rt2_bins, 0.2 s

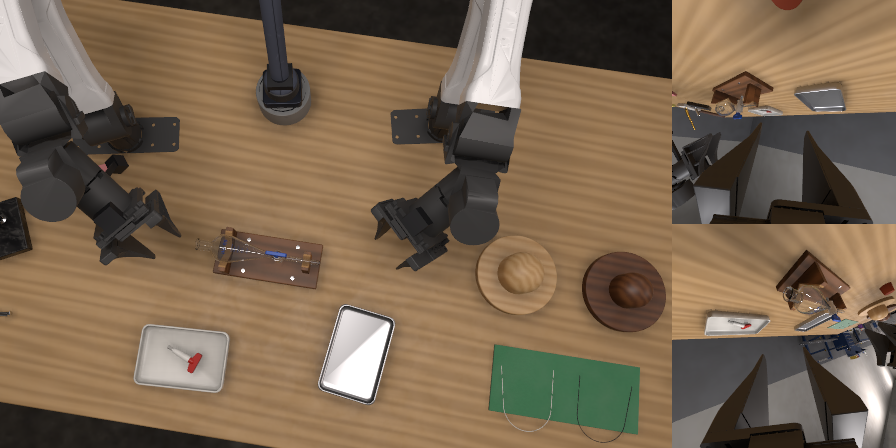R 293 -178 143, 57 53 -63, -60 79 12, 48. L 313 173 117, 43 -66 -61, 85 53 2, 55. Camera 440 78 914, -21 1 -98, 4 100 0

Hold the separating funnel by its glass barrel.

0 126 168 131 119 119 185 108 130 85 126 122 127 70 83
